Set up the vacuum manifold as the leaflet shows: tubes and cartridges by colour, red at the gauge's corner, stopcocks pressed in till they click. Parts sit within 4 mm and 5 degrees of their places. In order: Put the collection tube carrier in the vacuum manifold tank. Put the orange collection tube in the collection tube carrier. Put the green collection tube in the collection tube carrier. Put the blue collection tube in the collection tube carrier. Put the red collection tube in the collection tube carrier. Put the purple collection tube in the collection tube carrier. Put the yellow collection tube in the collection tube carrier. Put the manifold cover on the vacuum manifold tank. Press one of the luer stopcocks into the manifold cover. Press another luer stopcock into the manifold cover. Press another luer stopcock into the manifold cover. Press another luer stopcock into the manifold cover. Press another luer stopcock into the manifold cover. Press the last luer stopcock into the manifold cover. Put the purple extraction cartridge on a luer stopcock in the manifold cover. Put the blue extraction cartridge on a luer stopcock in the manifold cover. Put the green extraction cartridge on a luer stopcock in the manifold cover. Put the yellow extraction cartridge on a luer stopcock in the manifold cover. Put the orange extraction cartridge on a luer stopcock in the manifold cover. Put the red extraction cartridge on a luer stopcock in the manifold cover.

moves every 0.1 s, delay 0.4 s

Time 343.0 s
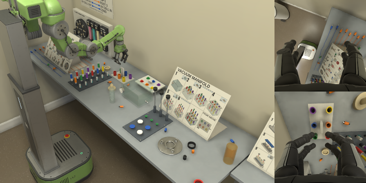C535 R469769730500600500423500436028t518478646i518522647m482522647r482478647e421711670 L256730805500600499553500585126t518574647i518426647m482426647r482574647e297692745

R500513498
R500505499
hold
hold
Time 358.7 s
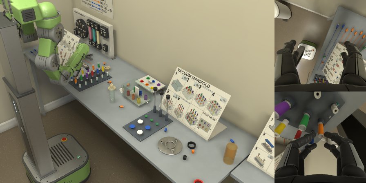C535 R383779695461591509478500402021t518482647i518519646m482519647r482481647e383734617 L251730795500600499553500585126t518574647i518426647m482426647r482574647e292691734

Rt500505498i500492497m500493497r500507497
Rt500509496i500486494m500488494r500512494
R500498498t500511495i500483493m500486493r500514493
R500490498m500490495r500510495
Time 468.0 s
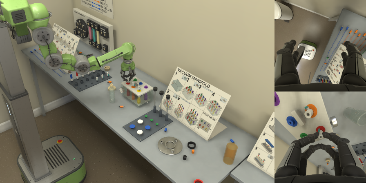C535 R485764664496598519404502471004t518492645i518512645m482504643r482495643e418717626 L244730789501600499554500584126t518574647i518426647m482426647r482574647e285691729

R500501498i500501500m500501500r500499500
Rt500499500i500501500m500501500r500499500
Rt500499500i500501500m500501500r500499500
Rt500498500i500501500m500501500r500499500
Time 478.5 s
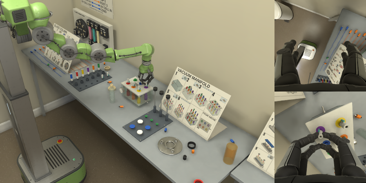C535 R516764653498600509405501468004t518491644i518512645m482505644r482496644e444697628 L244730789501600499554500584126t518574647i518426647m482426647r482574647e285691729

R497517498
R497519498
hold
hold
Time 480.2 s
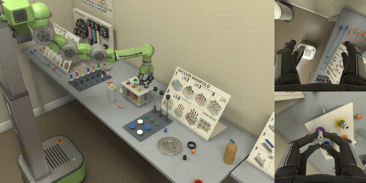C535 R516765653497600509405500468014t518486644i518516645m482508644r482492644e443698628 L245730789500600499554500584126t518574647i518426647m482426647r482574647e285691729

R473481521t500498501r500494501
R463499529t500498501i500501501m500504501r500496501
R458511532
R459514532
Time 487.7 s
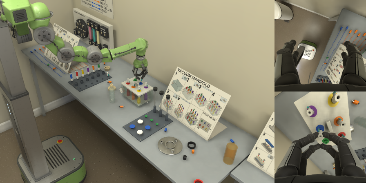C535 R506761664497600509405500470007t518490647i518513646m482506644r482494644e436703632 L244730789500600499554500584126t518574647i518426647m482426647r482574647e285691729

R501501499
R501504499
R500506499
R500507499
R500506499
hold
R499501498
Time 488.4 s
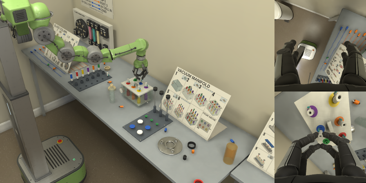C535 R507762664497600509405500470007t518490647i518513646m482506644r482494644e436703632 L244730789500600499554500584126t518574647i518426647m482426647r482574647e285691729

hold
hold
R499504499t500513494i500481492m500489495r500511495
R499506499t500524486i500466480m500474484r500526484
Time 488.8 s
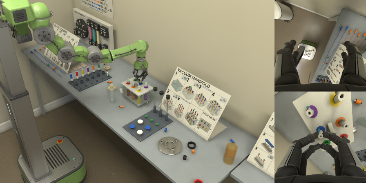C535 R507764664497600509405500470007t518490647i518513646m482506644r482494644e436704632 L244730789500600499554500584126t518574647i518426647m482426647r482574647e285691729

R498509498t500535476i500452463m500461469r500539468
R498512498t500535474i500451460m500460466r500540465
R498514498r500540466
R497517498i500451462m500461467
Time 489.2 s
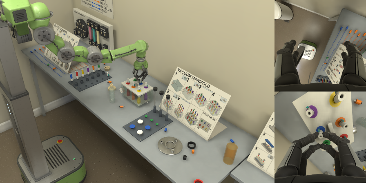C535 R507764664497600509405500470007t518490647i518513646m482506644r482494644e436704632 L244730789500600499554500584126t518574647i518426647m482426647r482574647e285691729

R496519498i500451461
R496520498
hold
R496518499
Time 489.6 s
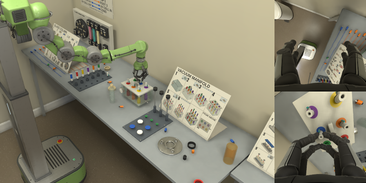C535 R507765664499600509405501470005t518492645i518513645m482505643r482496643e436704632 L244730789500600499554500584126t518574647i518426647m482426647r482574647e285691729

hold
hold
R498509500t500519490i500471485m500477486r500523486
R499503500t500501500i500499500m500499500r500501500
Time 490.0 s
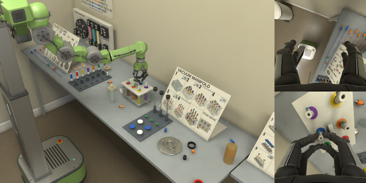C535 R507766664499600508405502470004t518492644i518512645m482505643r482496643e436705632 L244730789501600500554500584126t518574647i518426647m482426647r482574647e285691729

R499502500t500499500i500501500m500501500r500499500
Rt500499500m500501500r500499500
R498502500t500498499i500500499m500501499r500499499
Rt500498500i500501500m500502500r500499500
Rt500497500i500502500m500503500r500498500
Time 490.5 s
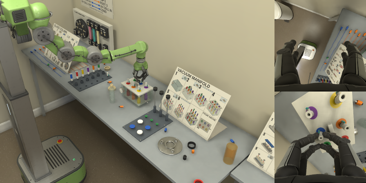C535 R507766664498600508405500470008t518490645i518515646m482507644r482494644e436704632 L244730789500600499554500584126t518574647i518426647m482426647r482574647e285691729

R499497499t500497500m500502500r500498500
R500489499t500498500
R499481500t500498500m500504501r500494501
R492475507t500498501i500500501m500506502r500493502
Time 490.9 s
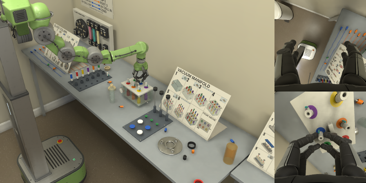C535 R507766664497600509405500470012t518487645i518516645m482509644r482492644e436705632 L244730789500600499554500584126t518574647i518426647m482426647r482574647e285691729

R482477516t501497501i500501501m500507502r500493502
R472491526m500506502r500495502
R464507534t500498501r500496501
R460515538t500499501
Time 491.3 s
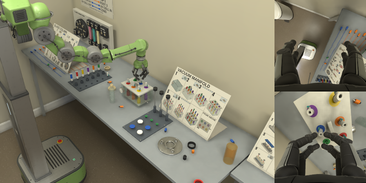C535 R505759665497600509405500470016t518485645i518517646m482512644r482488645e435704633 L245730789500600499554500584126t518574647i518426647m482426647r482574647e285691729

R461515538
R462516537
R461516537501499501500
R461515537
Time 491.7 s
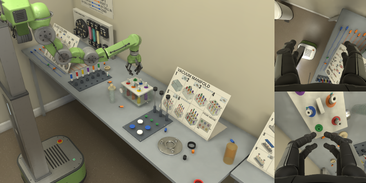C535 R494759677498600509405500470019t518482646i518518646m482517646r482483646e429707636 L244730789500600499554500584126t518574647i518426647m482426647r482574647e285691729

R461515537
R461515537
R461516537
R461514537501499500500
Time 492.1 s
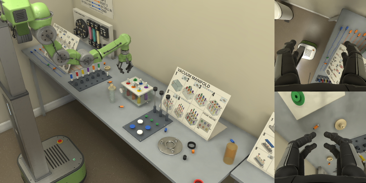C535 R477766693497600509405500469020t518482647i518518646m482518646r482482646e419714641 L244730789500600499554500584126t518574647i518426647m482426647r482574647e285691729

R461515537
R462515537
R463517535
R473524525
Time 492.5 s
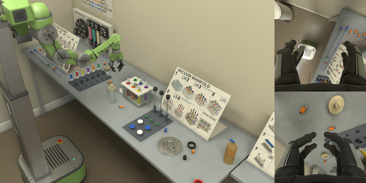C535 R460772709497600509405500469020t518482647i518518646m482518646r482482646e411717647 L244730789500600499554500584126t518574647i518426647m482426647r482574647e285691729

R484530514
R494526505
R499518500
R500508498
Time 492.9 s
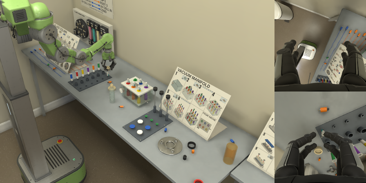C535 R444781726497600509405500468020t518482647i518518646m482518646r482482646e404718655 L244730789500600499554500584126t518574647i518426647m482426647r482574647e285691729

R500502498
hold
hold
hold
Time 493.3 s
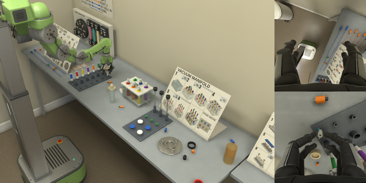C535 R442790727497600509405500468020t518482647i518518646m482518646r482482646e403719656 L245730789500600499554500584126t518574647i518426647m482426647r482574647e285691729

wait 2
Rt500505500i500495500m500496500r500504500
hold
Rt500505500r500504500
Rt500505500i500495500m500496500r500505500
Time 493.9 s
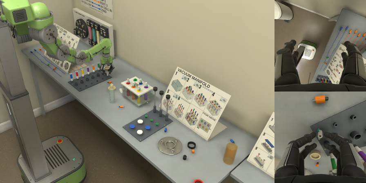C535 R442790727497599510405500468020t518482647i518518646m482518646r482482646e403719656 L244730789500600499554500584126t518574647i518426647m482426647r482574647e285691729

Ri500496500m500496500
Rt500501500i500499500m500496500r500505500
Rt500503498i500495498m500498499r500503499
Rt500507497i500490496m500494497r500507497
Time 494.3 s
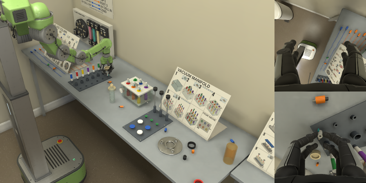C535 R442790727497599510405500468010t518487647i518514647m482514646r482486646e403719656 L244730789500600499554500584126t518574647i518426647m482426647r482574647e285691729

Rt500510496i500485494m500490495r500510495
Rt500510496i500486494
R501494498t500510496i500486494m500493497r500507497
R502485496
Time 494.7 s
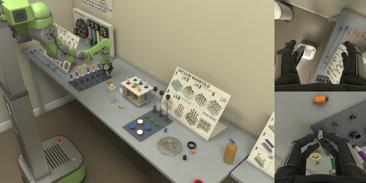C535 R442790727497599510405500468008t518488647i518513647m482510645r482491646e403719656 L244730789500600499554500584126t518574647i518426647m482426647r482574647e285691729

R510477488
R524475476
R534475466
R537477462
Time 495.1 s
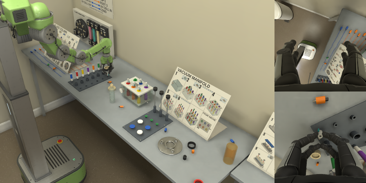C535 R442788727497599510405500468007t518489647i518512647m482506644r482494644e403719656 L244730789500600499554500584126t518574647i518426647m482426647r482574647e285691729

R538479461
R539480462499501500500
R538480462
R538480462
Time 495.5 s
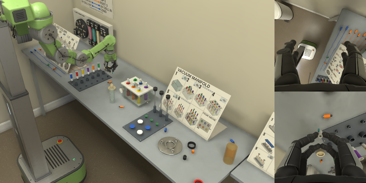C535 R455777715497599510405500468007t518489647i518512647m482506644r482494644e407719649 L244730789500600499554500584126t518574647i518426647m482426647r482574647e285691729

R538480462
R538479462
R538480461499501500500
R539480461
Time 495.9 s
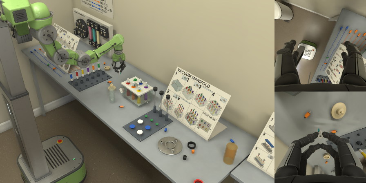C535 R471769700497599510405500469007t518489647i518512647m482506644r482494644e415716644 L244730789500600499554500584126t518574647i518426647m482426647r482574647e285691729

R535484465
R530490469
R521498478
R510507489
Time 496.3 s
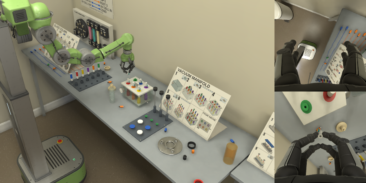C535 R488760684497599509405500470007t518489647i518512647m482506644r482494644e424710639 L244730789500600499554500584126t518574647i518426647m482426647r482574647e285691729

R502509497
hold
hold
R499500499
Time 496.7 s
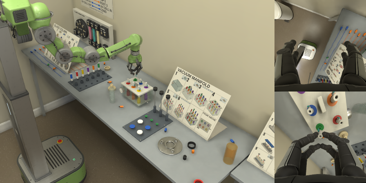C535 R497759675496600509405499470007t518489647i518512647m482506644r482494644e430707636 L244730789500600499554500584126t518574647i518426647m482426647r482574647e285691729

hold
hold
hold
hold
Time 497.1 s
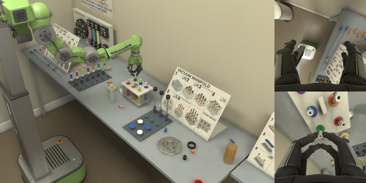C535 R497761675497600509405500470007t518489647i518512647m482506644r482494644e430707636 L244730789500600499554500584126t518574647i518426647m482426647r482574647e285691729

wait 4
R499500498
R499501498500499500500
R499503498
R500505499
R500506499
R500506498
hold
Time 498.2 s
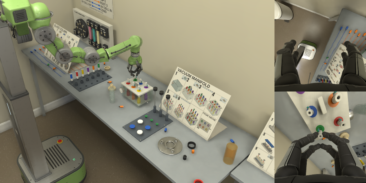C535 R497761675497600509405500469007t518489647i518512647m482506644r482494644e430708636 L244730789500600499554500584126t518574647i518426647m482426647r482574647e285691729

hold
hold
hold
R499504499t500519491i500473486m500481490r500518490
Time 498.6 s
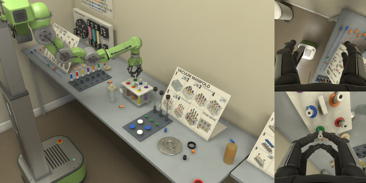C535 R497764675497600509405500469007t518489647i518512646m482506644r482494644e430708636 L244730789500600499554500584126t518574647i518426647m482426647r482574647e285691729

R499506498t500530481i500458471m500467476r500533476
R499509498t500536475i500452460m500460466r500540466
R498512498i500452460r500540466
R497515498i500451460m500461467
R497517497i500452461
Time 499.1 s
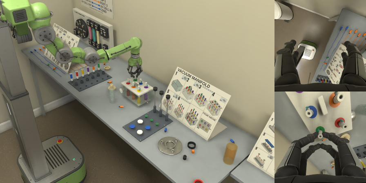C535 R497764675497600509405500469006t518490646i518512646m482505643r482495644e430708636 L244730789500600499554500584126t518574647i518426647m482426647r482574647e285691729

R497519497t500535475
R496521497
hold
hold
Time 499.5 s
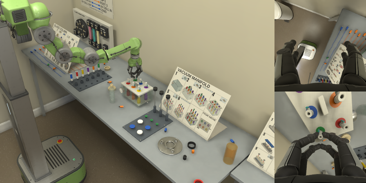C535 R497765675498600509405501469004t518491645i518511645m482505643r482496643e430709636 L244730789500600499554500584126t518574647i518426647m482426647r482574647e285691729

hold
R497509500t501526484i500461475m500468478r500532477
R498502501t500510496i500485494m500488494r500512494
R498501501t500499500i500500501m500500501r500500501
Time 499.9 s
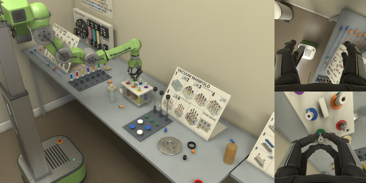C535 R497766674499600508405502469002t518492644i518510645m482504643r482496643e429709636 L244730789500600500554500584126t518574647i518426647m482426647r482574647e285691729

Ri500501500m500501500r500499500
Rt500498499i500501499m500501499r500499499
Ri500501499m500501499r500499499
Rt500494500i500504500m500506500r500493500
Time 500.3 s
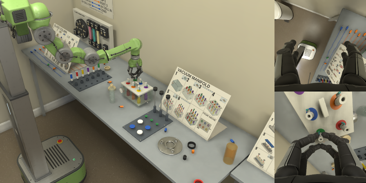C535 R498766674497600508405500469005t518491645i518512646m482506644r482494644e430709636 L245730789500600499554500584126t518574647i518426647m482426647r482574647e285691729

R499499500t500492501i500507501m500510502r500490502
R499490499t500490502i500507501m500510503r500490502
R499480499t500495501i500504501m500508502r500492502
R492472503m500505502
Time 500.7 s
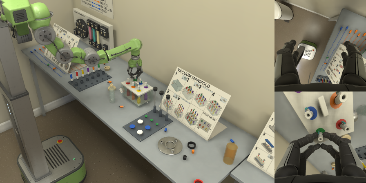C535 R497766675497600509405500469011t518487645i518515645m482508643r482492644e430709636 L244730789500600499554500584126t518574647i518426647m482426647r482574647e285691729

R483471509r500497501
R470484518499500500500
R459499525498500500500m500501500
R454508528t501500501
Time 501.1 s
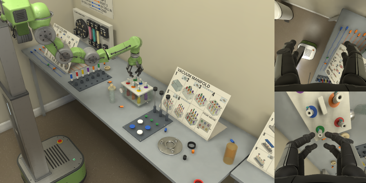C535 R496759676497600509405500469025t518479646i518521646m482518646r482481646e429708637 L244730789500600499554500584126t518574647i518426647m482426647r482574647e285691729

R453509529499500500500
R454509528499500500500
R454508528499500500500
R454508528
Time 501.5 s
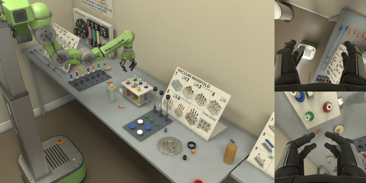C535 R483756684498600507405500469025t518479646i518521647m482520647r482480646e422710639 L244730789500600499554500584126t518574647i518426647m482426647r482574647e285691729

R454508528499500500500
R454509528
R454509529499501500500
R454508528
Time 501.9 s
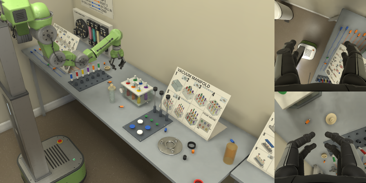C535 R461760698499600505405501469025t519479647i518521647m482520646r482480646e408717642 L244730789500600499554500584126t518574647i518426647m482426647r482574647e285691729

R454508528499500500500
R454508528
R454508529499500501500
R454507528
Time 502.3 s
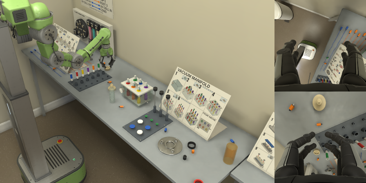C535 R441764710500600504405501470025t519479647i518521647m482520646r482480646e399720646 L244730789500600499554500584126t518574647i518426647m482426647r482574647e285691729

R454508528500500500500
R454509528500500500500
R457512526499500500500
R471521517
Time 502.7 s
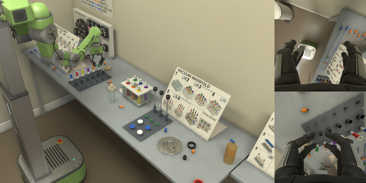C535 R422768722500600501405500470025t519479647i518521647m482520646r482480646e392721652 L244730789500600499554500584126t518574647i518426647m482426647r482574647e285691729

R486530508
R496527501
R500518499
R501508498
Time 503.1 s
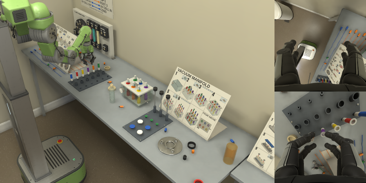C535 R405772733500600500405500470025t519479647i518521647m482520646r482480646e387720658 L244730789500600499554500584126t518574647i518426647m482426647r482574647e285691729

hold
hold
hold
hold
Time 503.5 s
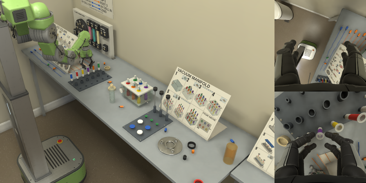C535 R403782734500600500405500470025t519479647i518521647m482520646r482480646e386722659 L245730789500600499554500584126t518574647i518426647m482426647r482574647e285691728

hold
hold
Rt500506500i500495500m500495500r500504500
hold
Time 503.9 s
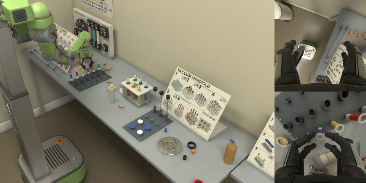C535 R403782734500600500405500470025t519479647i518521647m482520646r482480646e386722658 L244730789500600499554500584126t518574647i518426647m482426647r482574647e285691729

Rt500506500i500495500r500504500
Rt500506500i500495500m500495500r500505500
Rt500506500i500495500m500495500
Ri500495500m500495500r500505500
Rt500502499i500498499m500498500r500502500
Rt500505497i500493497m500496498r500504498
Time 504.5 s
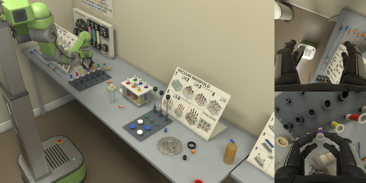C535 R403782734500600500405500470015t519485647i518516647m482516647r482484646e386722658 L244730789500600499554500584126t518574647i518426647m482426647r482574647e285691729

R500500499t500508496i500488495m500492496r500508496
Rt500511496i500485494m500489495r500511495
R501494498
R502486497
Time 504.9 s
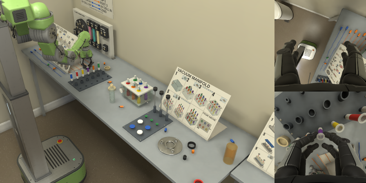C535 R403782734500600500405500470011t519488648i518515648m482511647r482488646e386722658 L244730789500600499554500584126t518574647i518426647m482426647r482574647e285691729

R511480491i500485494
R525479480500498500500
R536482471500497500500
R540483468500496500500
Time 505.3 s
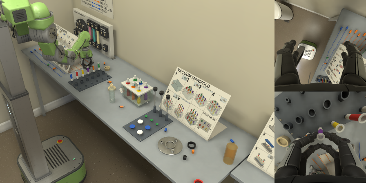C535 R404781734500600500405500470009t519489647i518514647m482506644r482494644e386722658 L244730789500600499554500584126t518574647i518426647m482426647r482574647e285691729

R541485468499495500500
R541485468499495499500
R541486468499495499500
R541486467499495500500
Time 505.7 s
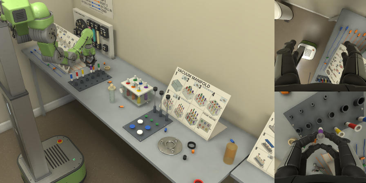C535 R413774727500600501405500468009t519489647i518514647m482506644r482494644e389722654 L244730789500600499554500584126t518574647i518426647m482426647r482574647e285691729

R541487467499496500500
R541487467500496500500
R541486468500496500500
R541486468499496499500
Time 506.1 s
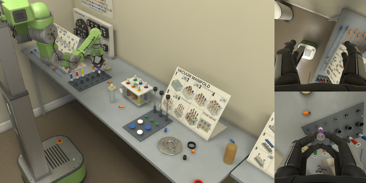C535 R430768714500600501408500461009t519489647i518514647m482506644r482494644e394722647 L244730789500600499554500584126t518574647i518426647m482426647r482574647e285691729

R541486468499496499500
R541486468500496500500
R541486468500496500500
R540486468500495499500
